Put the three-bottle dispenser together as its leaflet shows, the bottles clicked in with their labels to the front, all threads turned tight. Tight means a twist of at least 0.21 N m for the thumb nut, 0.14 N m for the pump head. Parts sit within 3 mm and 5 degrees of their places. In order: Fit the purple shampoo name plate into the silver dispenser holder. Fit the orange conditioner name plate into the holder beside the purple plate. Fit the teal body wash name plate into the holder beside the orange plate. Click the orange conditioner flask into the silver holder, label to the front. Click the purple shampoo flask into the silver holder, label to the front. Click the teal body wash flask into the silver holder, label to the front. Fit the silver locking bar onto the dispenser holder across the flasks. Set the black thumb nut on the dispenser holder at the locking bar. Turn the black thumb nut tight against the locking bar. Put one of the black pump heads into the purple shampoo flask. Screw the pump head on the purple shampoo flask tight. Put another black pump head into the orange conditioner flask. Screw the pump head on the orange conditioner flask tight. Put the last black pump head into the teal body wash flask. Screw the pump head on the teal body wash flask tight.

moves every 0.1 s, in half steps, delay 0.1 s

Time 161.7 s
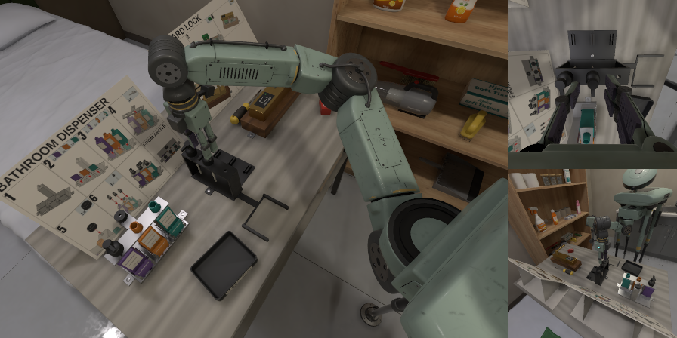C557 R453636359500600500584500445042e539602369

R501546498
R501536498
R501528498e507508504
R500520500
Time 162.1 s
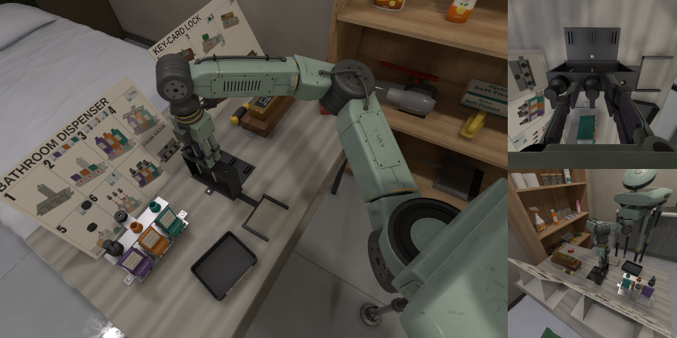C557 R453645359500600500584500446042e540607371

R500510500
hold
hold
R500500500500500500482
hold
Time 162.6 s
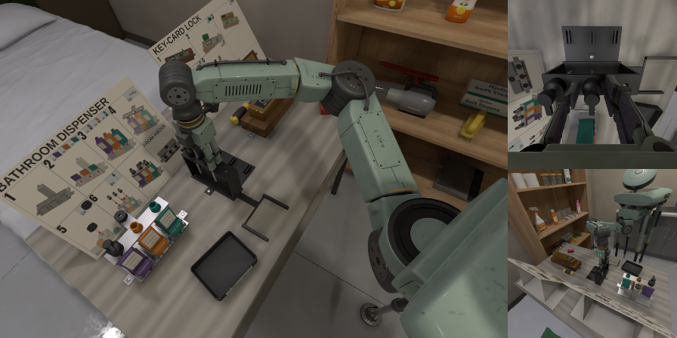C557 R453648359500600500584500446042e540607371

hold
hold
hold
hold
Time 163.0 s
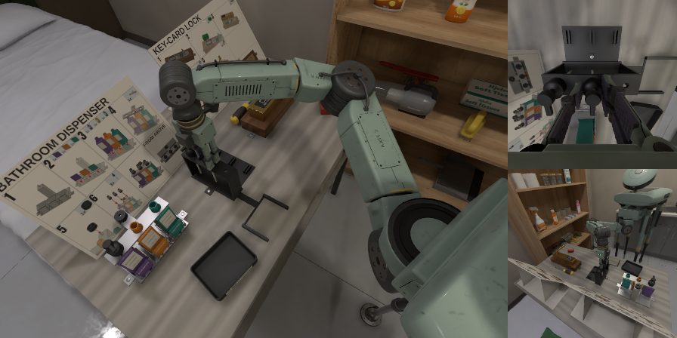C557 R453648359500600500584500446030e540608371

hold
R500498500500500500494
hold
R500500500
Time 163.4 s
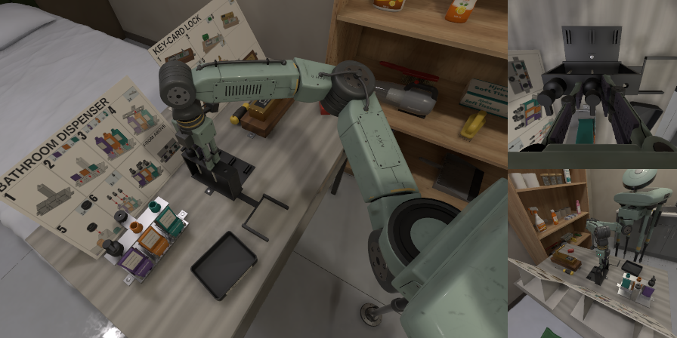C557 R453648359500600500584500446029e540608371

hold
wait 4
R500490500
R500476500
R500456500
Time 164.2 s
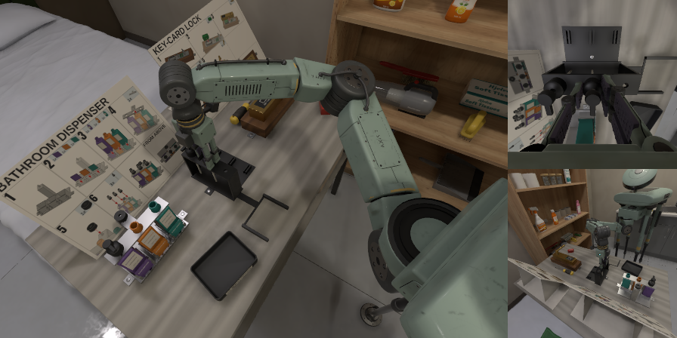C557 R453647359500600500584500446029e540607371

R498440499
R500426500e492462485
R500420500e490454481
R498418499e488456480
